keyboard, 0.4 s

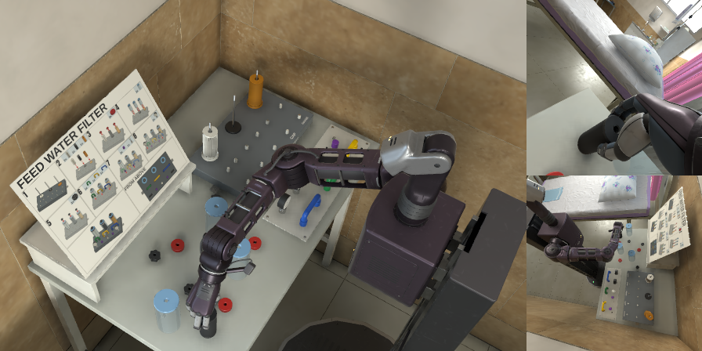R -38 1393 619, 0 100 1, -36 1 -93, 37, tips 13 13 105, 21 63 106, 5 64 106, -9 34 56, -18 33 50. Base. Camera 1475, 5 80 60, 100 -7 0

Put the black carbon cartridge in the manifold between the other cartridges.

> r20 w2 x17 thumb 1 13 -2 index -1 -6 -1 middle 0 -7 -2 ring 0 0 -3 little 1 0 -2
